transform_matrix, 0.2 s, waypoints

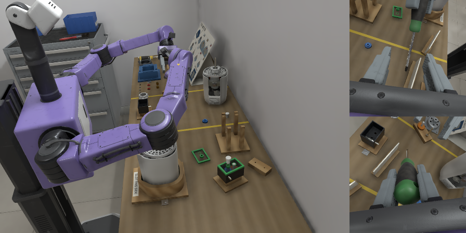R 511 161 248, 0 72 -69, 83 38 40, 33. L 532 288 242, -13 -81 -57, -99 8 11, 55. Base. Camera 268 -883 763, 18 82 -55, 96 -27 -9
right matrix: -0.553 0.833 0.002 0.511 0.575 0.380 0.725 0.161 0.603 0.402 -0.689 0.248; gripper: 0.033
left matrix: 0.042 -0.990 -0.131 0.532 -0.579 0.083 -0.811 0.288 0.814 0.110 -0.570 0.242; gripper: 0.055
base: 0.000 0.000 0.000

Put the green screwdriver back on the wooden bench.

right matrix: -0.755 0.655 0.009 0.520 0.422 0.476 0.772 0.189 0.502 0.587 -0.636 0.235; gripper: 0.000
left matrix: 0.042 -0.990 -0.131 0.532 -0.578 0.083 -0.812 0.287 0.815 0.110 -0.569 0.242
